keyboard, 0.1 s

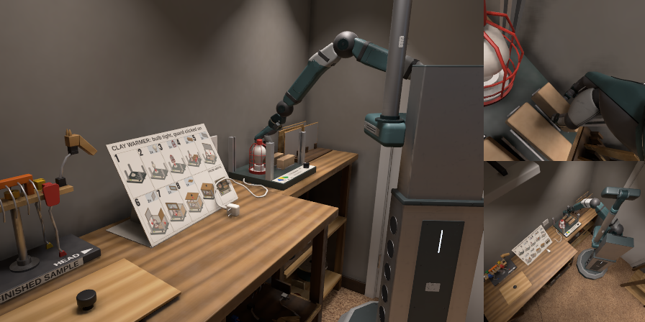R 104 409 1589, 11 99 -3, -87 11 48, 18, tips 15 23 124, 15 68 125, 7 45 62. Base. Camera 471, 0 27 96, 100 0 0

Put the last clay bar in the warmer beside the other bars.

> x14 thumb -2 -8 1 index -2 7 1 middle 0 -1 1
